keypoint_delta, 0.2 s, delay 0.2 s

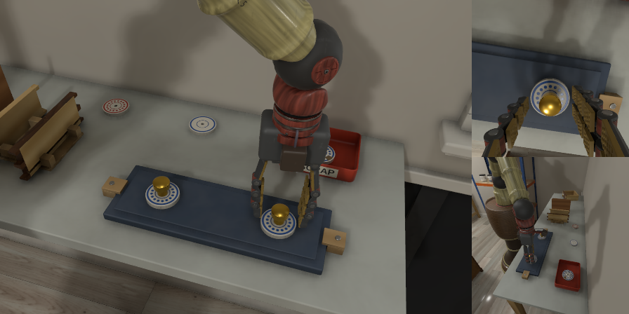R 90 523 449, -1 100 0, 100 1 -8, 60. Camera 585, 2 68 74, 100 -3 0

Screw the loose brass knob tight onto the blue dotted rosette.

R499473499462501504542500497
